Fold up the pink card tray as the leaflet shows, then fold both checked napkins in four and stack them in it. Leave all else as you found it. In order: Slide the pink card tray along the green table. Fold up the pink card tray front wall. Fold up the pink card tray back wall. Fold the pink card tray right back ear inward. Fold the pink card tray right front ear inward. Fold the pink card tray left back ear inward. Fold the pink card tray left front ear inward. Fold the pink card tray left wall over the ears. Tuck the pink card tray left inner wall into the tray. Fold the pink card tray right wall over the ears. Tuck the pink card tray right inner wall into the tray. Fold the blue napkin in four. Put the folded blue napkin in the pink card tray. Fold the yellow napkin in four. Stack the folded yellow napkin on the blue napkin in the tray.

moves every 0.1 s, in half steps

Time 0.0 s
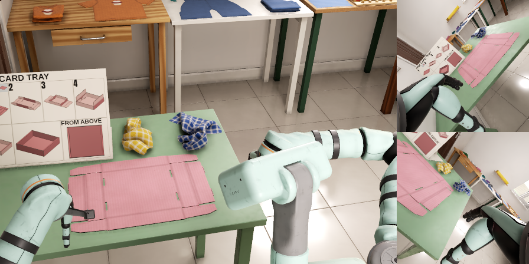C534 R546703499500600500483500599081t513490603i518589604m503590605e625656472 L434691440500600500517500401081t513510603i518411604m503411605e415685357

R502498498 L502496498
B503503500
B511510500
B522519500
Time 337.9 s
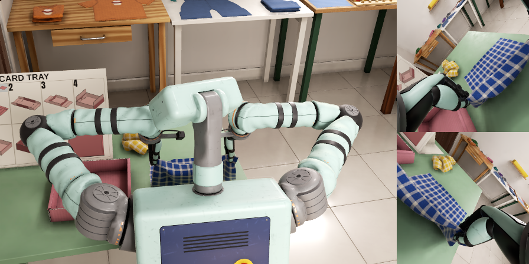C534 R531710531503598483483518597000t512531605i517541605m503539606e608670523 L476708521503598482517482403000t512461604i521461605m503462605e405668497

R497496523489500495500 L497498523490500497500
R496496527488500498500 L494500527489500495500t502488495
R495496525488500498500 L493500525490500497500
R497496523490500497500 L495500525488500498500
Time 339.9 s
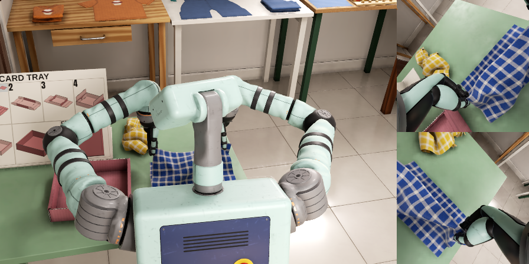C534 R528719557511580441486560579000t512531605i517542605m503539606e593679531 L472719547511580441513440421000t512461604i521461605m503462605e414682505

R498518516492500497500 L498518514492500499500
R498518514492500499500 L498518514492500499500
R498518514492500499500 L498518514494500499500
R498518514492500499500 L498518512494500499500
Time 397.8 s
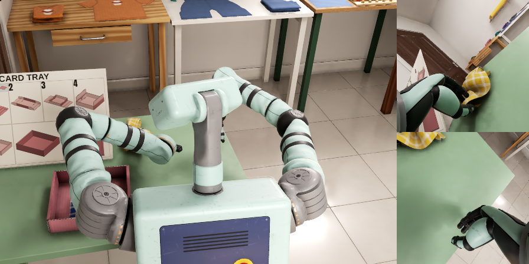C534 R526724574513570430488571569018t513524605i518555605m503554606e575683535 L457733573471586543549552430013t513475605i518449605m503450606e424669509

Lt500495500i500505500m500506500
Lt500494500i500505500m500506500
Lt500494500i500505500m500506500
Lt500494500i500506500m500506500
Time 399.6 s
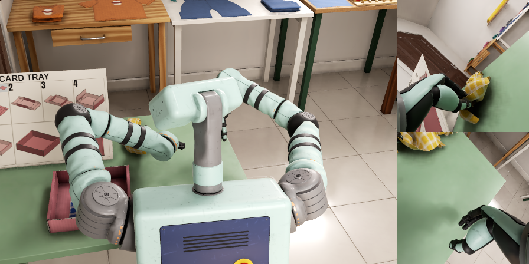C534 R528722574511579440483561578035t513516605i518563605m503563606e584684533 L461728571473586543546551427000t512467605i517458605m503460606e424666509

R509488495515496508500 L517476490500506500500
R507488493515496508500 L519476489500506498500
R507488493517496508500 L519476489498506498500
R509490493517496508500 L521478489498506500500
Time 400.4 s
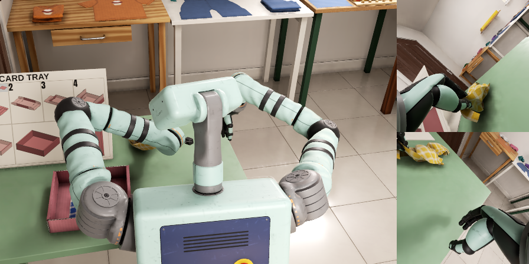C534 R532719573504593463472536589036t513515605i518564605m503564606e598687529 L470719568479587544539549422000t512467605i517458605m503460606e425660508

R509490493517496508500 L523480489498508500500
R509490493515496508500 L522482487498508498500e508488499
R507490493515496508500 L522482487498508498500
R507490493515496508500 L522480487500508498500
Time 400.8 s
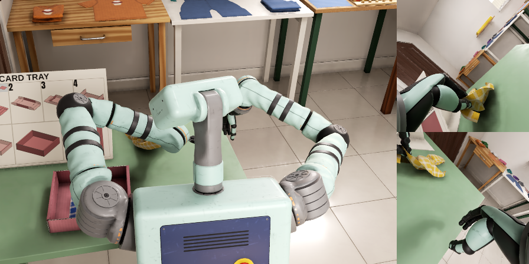C534 R533717572499597476467522592036t513515605i518564605m503564606e604689525 L476716565482588543534547419000t512467605i517459605m503460606e427657507

R505494493515496508500 L522482487500508498500
R503496494514494510500 L520482487498508500500
R503496492510490511500e516528488 L518482485498508500500
R501498492510490511500 L518482483498508498500
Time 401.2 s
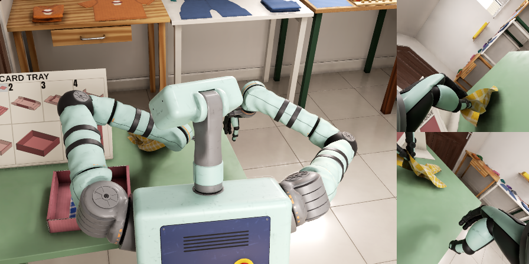C534 R534717571493599486461510592036t513515605i518564605m503564606e609693522 L481712563485589544530546416000t512467605i517459605m503460606e427655507

R499498492510490513500 L518480483498508498500
R501498490510490513500 L518480481498508500500
R501500490512490512500 L515480480498510500500
R501498492512490512500 L515480478498510498500
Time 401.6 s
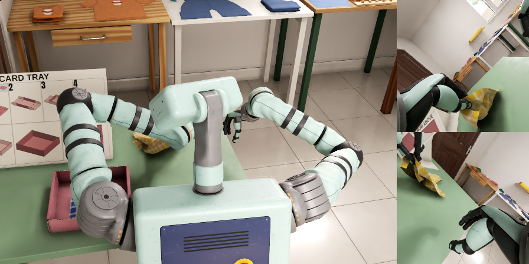C534 R534717570484599494454498589036t513515605i518564605m503564606e614698518 L485709559488589543524545414000t512467605i517459605m503460606e427652506

R501498492510490511500 L515482478498510498500
R499500492510490511500 L515482478498510498500
R499500492510492513500 L513480476498510500500
R501498492512492512500 L509480477498506500500
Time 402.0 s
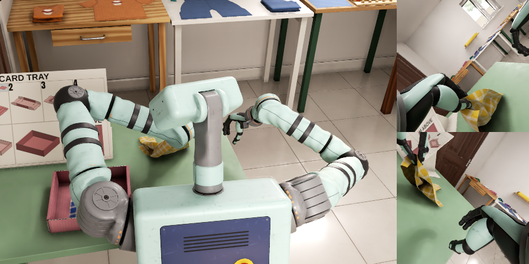C534 R534718569477597499449489585036t513515605i518564605m503564606e617703514 L488706555492590542518543412000t512467605i517459605m503460606e426650505

R501498492512490511500 L505480479498504498500
R499500492510490511500 L499480480
R499500492510490513500 L495480478498500500500
R501498492512490512500 L489480477
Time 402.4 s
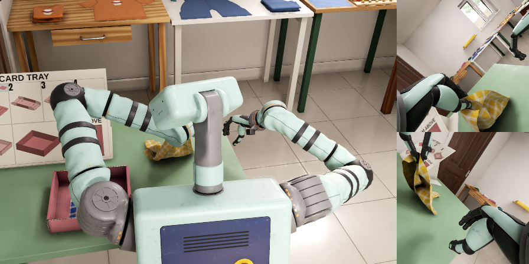C534 R534718568467594506444475579036t513515605i518564605m503564606e620708509 L489701550493591541516542411000t512467605i517459605m503460606e425647503

R501498492512490512500 L485480478498500500500
R499500492510490513500 L479480479
R499500492510492511500 L477480481
R499498494507494505500 L486488488
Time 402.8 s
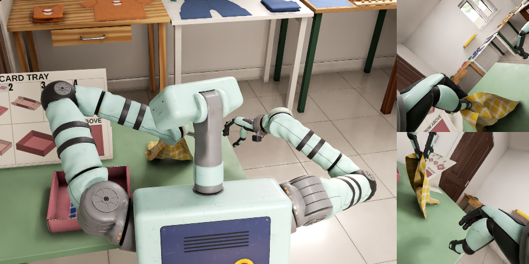C534 R534718567458590511441463572036t513515605i518564605m503564606e622713504 L485697546493591540516541410000t512467605i517459605m503460606e420644499

R499498496502498502500 L495494495
hold
hold
R498496498
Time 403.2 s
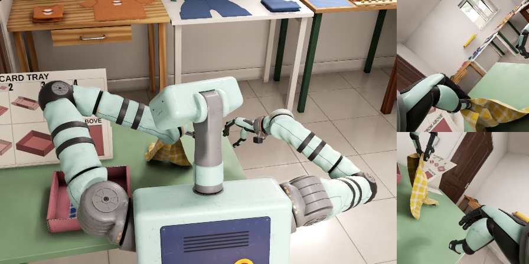C534 R534718566457589512441462571036t513515605i518564605m503564606e622713503 L484697546493591540516541410000t512467605i517459605m503460606e420643498

hold
hold
hold
hold
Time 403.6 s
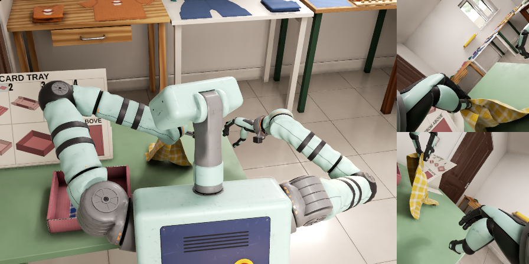C534 R534718567457589512441462571036t513515605i518564605m503564606e622713504 L484697546493591540516541410000t512467605i517459605m503460606e420643498

hold
R498496498
hold
R498498498
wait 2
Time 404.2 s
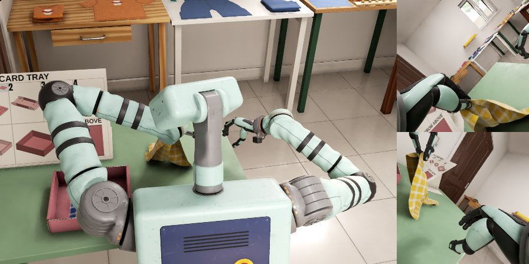C534 R534718567457590512441462571036t513515605i518564605m503564606e622714504 L484697546493591540516541410000t512467605i517459605m503460606e420643498

R497496496e506482503
Re523440507
Re529412508
Re521408509
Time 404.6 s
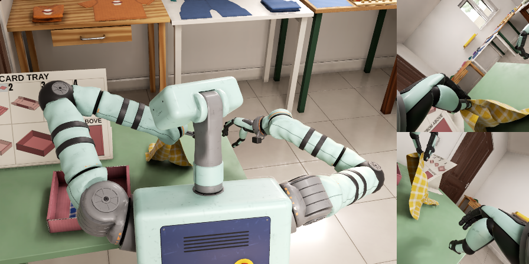C534 R533718567457590512441462571036t513515605i518564605m503564606e626702505 L484697546493591540516541410000t512467605i517459605m503460606e420643498

Re513412508
Re505420507
Re499428508
Re493436509
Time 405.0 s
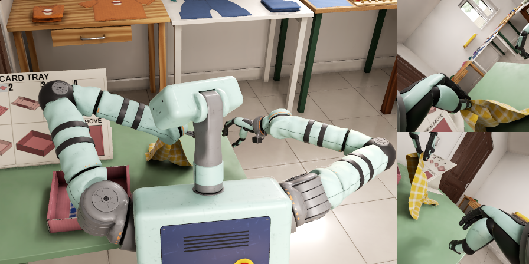C534 R534718567457589512441462571036t513515605i518564605m503564606e629683506 L484697546493591540516541410000t512467605i517459605m503460606e420643498

Re493442507
Re489446508 Le502498500
R499498496e487452508
Re485454508
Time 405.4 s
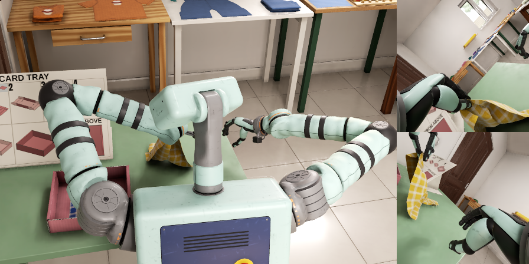C534 R534718567457589512441462571036t513515605i518564605m503564606e627671506 L484697546493591540516541410000t512467605i517459605m503460606e420643498

Re485460508
hold
hold
hold
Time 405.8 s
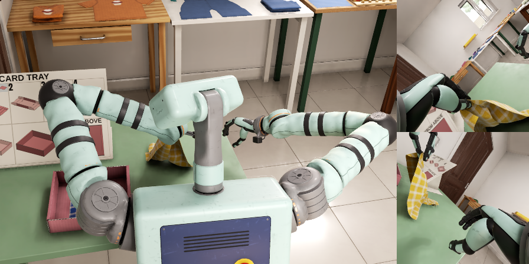C534 R534718566457589512441462571036t513515605i518564605m503564606e626666507 L484697545493591540516541410000t512467605i517459605m503460606e420642498

hold
hold
hold
R484504488497500506500
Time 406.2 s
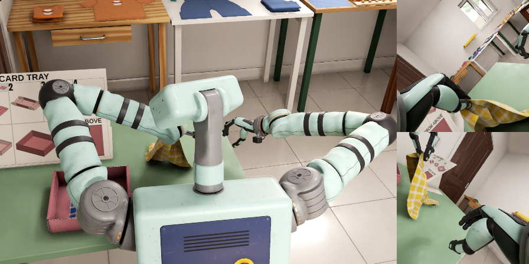C534 R534718567457589512441462571036t513515605i518564605m503564606e626666507 L484697546493591540516541410000t512467605i517459605m503460606e420642498

R471514482494500513500
R467516480494500515500
R467516478496500515500
R467516478496500515500
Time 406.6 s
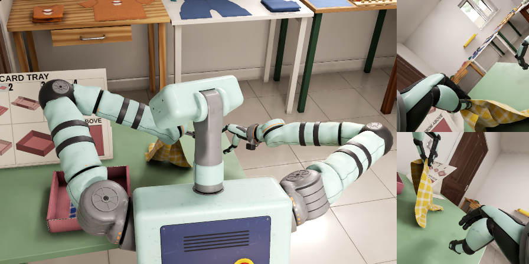C534 R526723562447584507445459573036t513515605i518564605m503564606e625675509 L484697546493591540516541410000t512467605i517459605m503460606e420642498

R467514478494502515500
R467514478494502515500
R467516478494500515500
R469516480494500515500
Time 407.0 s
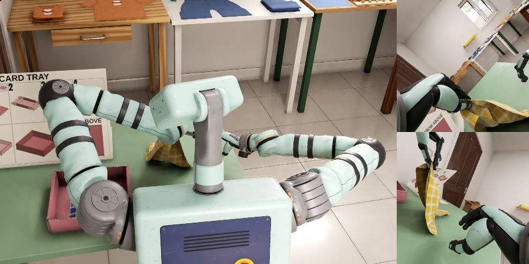C534 R519726558439579504450457575036t513515605i518564605m503564606e624688510 L484697546493591540516541410000t512467605i517459605m503460606e420642498

R469516480494500515500
R467516478496500515500
R467516478496502515500e484564500
R467516478494502515500
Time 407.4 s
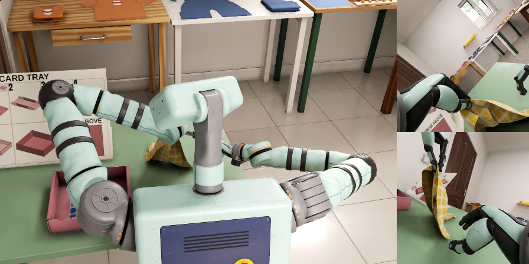C534 R511731554429571501456455578036t513515605i518564605m503564606e621702510 L484697545493591540516541410000t512467605i517459605m503460606e420643498

R469514480494500515500
R482506488497500510500
hold
hold
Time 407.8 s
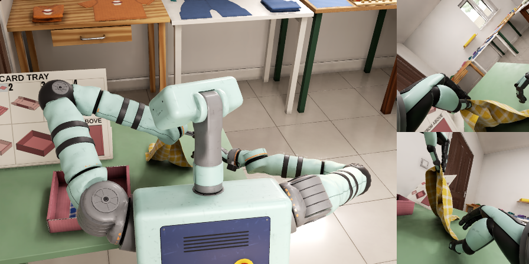C534 R507732552425566500459454579036t513515605i518564605m503564606e619710509 L484697545493591540516541410000t512467605i517459605m503460606e420643498

hold
hold
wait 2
R490498497
R480502499
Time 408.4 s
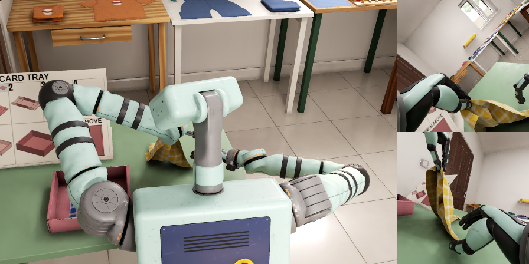C534 R506732552425566500459454579036t513515605i518564605m503564606e618711509 L484697545493591540516541410000t512467605i517459605m503460606e420643498

R476502499
R476502499
R478502501
R478502499
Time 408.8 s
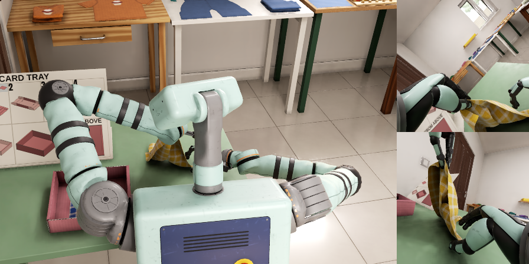C534 R501734553425566500459454579036t513515605i518564605m503564606e614714511 L484697546493591540516541410000t512467605i517459605m503460606e420643498

R480502499
R480500501
R488498500
hold
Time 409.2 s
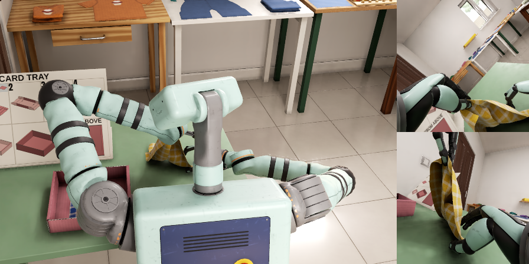C534 R498734553425566500459454579036t513516605i518564605m503564606e610716513 L484697546493591540516541410000t512467605i517459605m503460606e420643498

R500498498
Rt500499500
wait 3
Rt499499500
Rt499498499
R500498500
hold
Rt498499500
hold
hold
R500496498t499504501i500495500m500494500
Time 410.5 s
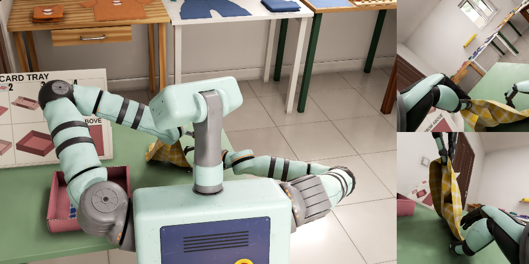C534 R498734553425566500459454579036t513515604i518564605m503564606e610716513 L484697546493591540516541410000t512467605i517459605m503460606e420643498

hold
R500496498t500504500i500495500m500494499
Rt500505500i500495500m500494500
Rt500505500i500495500m500494500
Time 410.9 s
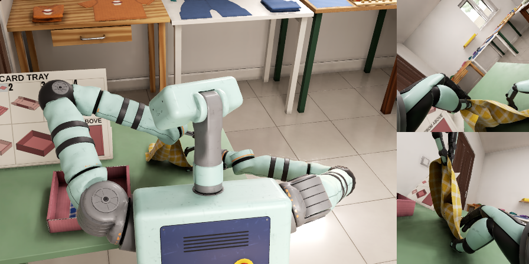C534 R498734553425566500459454579025t513519604i518558605m503557605e610716513 L484697546493591540516541410000t512467605i517459605m503460606e420643498

Ri500495500m500495500
Rt500505500i500495500m500494500
Rt500505500i500495500m500494500
Rt500505500i500495500m500494500
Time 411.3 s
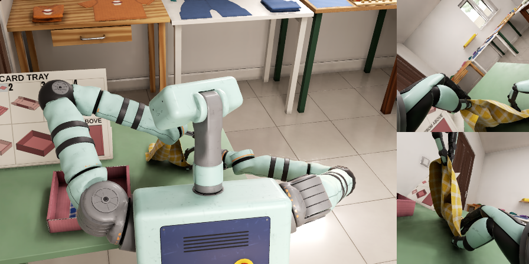C534 R498734553425566500459454579013t513525605i518551605m503549606e610716513 L484697546493591540516541410000t512467605i517459605m503460606e420643498

Rt500505500i500495500m500494500
Rt500505500i500494500m500494500
Rt500505500i500494500m500494500
Rt500505500i500494500m500494500
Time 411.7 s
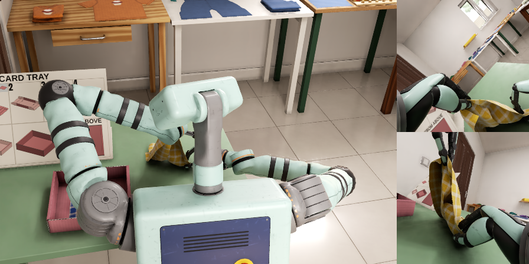C534 R498734553425566500459454579000t513531605i518545606m503542606e610716513 L484697546493591540516541410000t512467605i517459605m503460606e420643498

Rt500505500i500494499
Rt500506500i500494498m500497499
Rt500508499
Rt500507498m501497498
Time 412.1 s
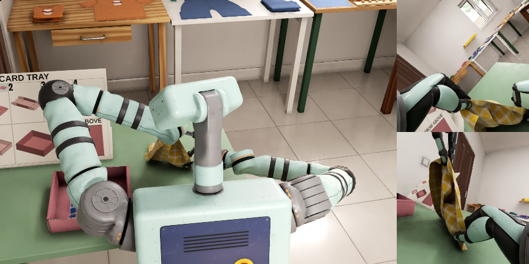C534 R498734553425566500459454579000t513532606i518542605m503540607e610716513 L484697546493591540516541410000t512467605i517459605m503460606e420643498

Rt501511496i499493497m501495497
Rt501516494i498490496m501493497
Ri498489496
Rm500494497
Rm500494496
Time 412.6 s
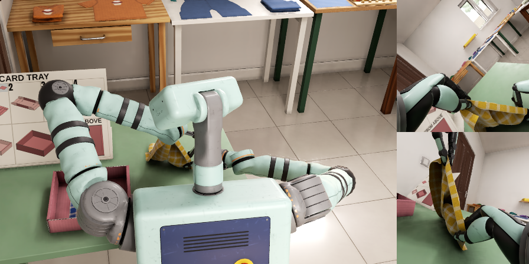C534 R498734553425566500459454579000t513532606i518540605m503539606e610716513 L484697546493591540516541410000t512467605i517459605m503460606e420643498

Rt501517494
hold
hold
R502490498500502498500 L500492498
R508480499501504494500 L498484498498500500500
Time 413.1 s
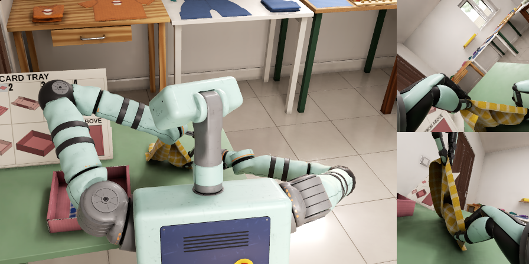C534 R498734553425567500459454579000t513533606i519540605m502538605e611715513 L484697546493591540516541410000t512467605i517459605m503460606e420643498

R512472500501502494500 L498478498498502498500
R512468500501502494500 L498474500498502498500
R512464502501504492500 L498472500498502500500
R514464502499504490500 L498472500498502500500
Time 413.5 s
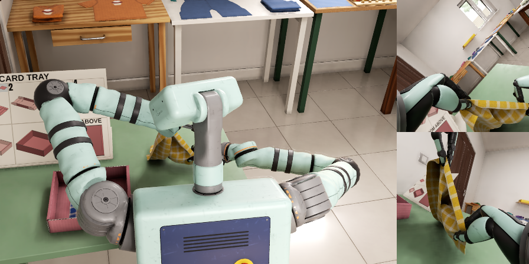C534 R501727554429571503459456580000t513533606i519540605m502538605e613708515 L484692546494592539515539409000t512467605i517459605m503460606e418641495

R514460502499504490500 L498472500496502499500
R516458502501504490500 L498470500
R516456502501504490500e508442511 L498468500498502500500
R517454504500504488500 L498468502496504501500
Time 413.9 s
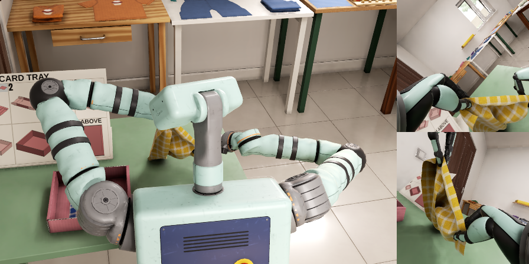C534 R505719555435576505458459581000t513533606i519540605m502538605e615697517 L483686547495593536514537408000t512467605i517459605m503460606e417639493

R517454504500506488500 L496470503496504501500
R516452502500506488500 L496470501498504498500
R516450502500504488500 L496470501498502498500
R516450502502504488500 L498468502496502501500
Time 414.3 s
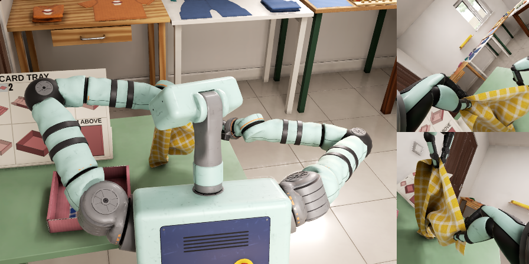C534 R509709556443582507458463583000t513533606i519540605m502538605e617684518 L483679548496594534511534407000t512466605i517459605m503460606e415638491

R518450501502506486500 L498470502496504501500
R516450502500506486500 L496472501496504499500
R514450502500506486500 L496474501496502499500
R514450502500506486500 L496474503496502501500
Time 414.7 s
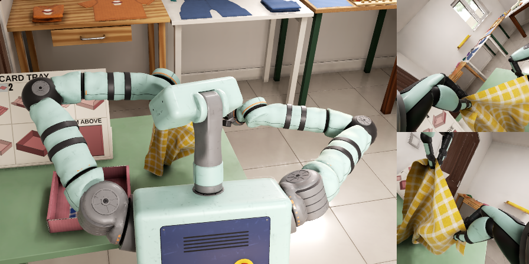C534 R513699557452587510458467585000t513533606i519540605m502538605e617673517 L482674548497595530509530405000t512466605i517459605m503460606e414637489

R514450500500506488500 L496476503496504501500
R512452500500506488500 L498476502498504498500
R510452503500506486500 L498478502498502498500
R510452501500506486500 L496480503496502501500
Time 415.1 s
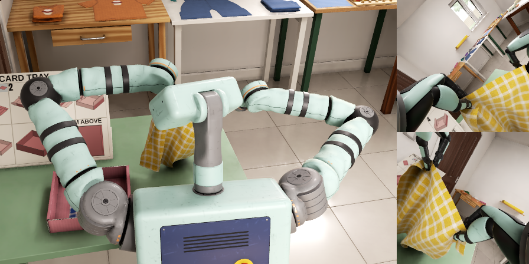C534 R517689558461591512459471587000t513533606i519540605m502538605e616665517 L482669549498596527507528404000t512466605i517459605m503460606e414636488

R508456499502506486500 L496482503496504501500
R508456501502506486500 L498484500496504499500
R506456501500506488500 L496484501496502499500
R506460499500504488500 L496486501496502501500
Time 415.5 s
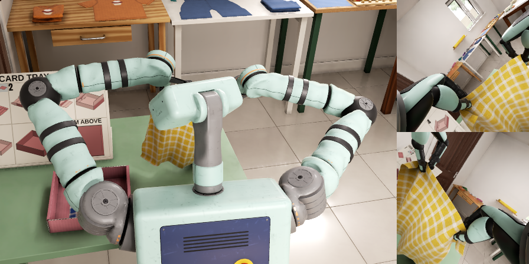C534 R519679559472595514460475588000t513533606i519540605m502538605e613658517 L481666550499597524505524403000t512466605i517458605m503460606e414636488

R504462497500504488500 L498488502498504500500
R504464497500506488500 L498488502498504500500
R504466499500506488500 L496490501496502499500
R502468500501504490500 L498492500496502499500
